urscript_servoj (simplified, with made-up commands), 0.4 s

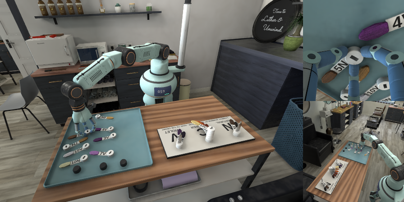R joints 49 73 32 4 71 -73, 455 -537 21, 0 0 -100, 92 39 -1, 24, tips 0 -19 146, 17 11 146, -18 12 146. Torso joints 309. Base. Camera 1099 -296 567, -83 16 -53, 21 98 -3
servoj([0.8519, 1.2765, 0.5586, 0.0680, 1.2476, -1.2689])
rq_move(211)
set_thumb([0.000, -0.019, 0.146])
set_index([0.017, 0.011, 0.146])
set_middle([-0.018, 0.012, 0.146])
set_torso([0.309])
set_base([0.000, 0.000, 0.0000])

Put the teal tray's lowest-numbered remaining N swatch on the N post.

servoj([0.8301, 1.1429, 0.7103, 0.0670, 1.2274, -1.1809])
rq_move(238)
set_thumb([0.000, 0.002, 0.134])
set_index([-0.008, -0.006, 0.128])
set_middle([0.010, -0.006, 0.127])
